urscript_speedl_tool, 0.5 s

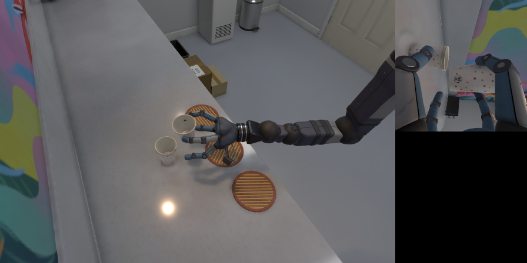R -35 580 430, -100 -1 -3, -1 -80 60, 109, tips 0 -76 147, 49 -1 148, -1 49 148, -72 0 147. Base. Camera 711, -1 80 60, 100 1 0

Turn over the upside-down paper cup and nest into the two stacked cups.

speedl(in_tool([0.005, -0.015, 0.000, 0.02, 0.02, 0.22]), a=5)
rq_move(74)
set_thumb([0.000, 0.000, 0.000])
set_index([0.000, 0.000, 0.000])
set_middle([0.000, 0.000, 0.000])
set_ring([0.000, 0.000, 0.000])
set_base([0.000, 0.000, 0.000])
